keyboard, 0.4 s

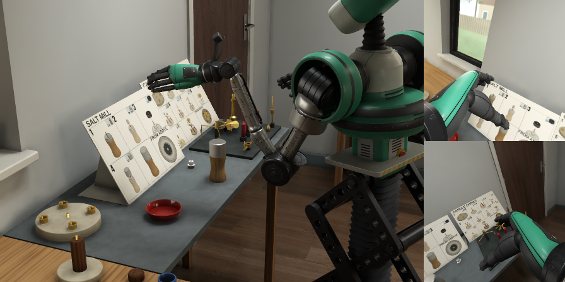R 266 629 2126, -85 50 -16, -25 -14 96, 96, tips 15 -12 123, 21 106 124, 4 106 125, -13 107 122, -28 104 102. L -136 512 1805, -48 54 70, 88 23 42, 96, tips 15 12 123, 21 -106 124, 4 -106 125, -13 -107 122, -28 -104 102. Base. Camera 899, 0 37 93, 100 0 0

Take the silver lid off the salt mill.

B 35 -16 -4.0
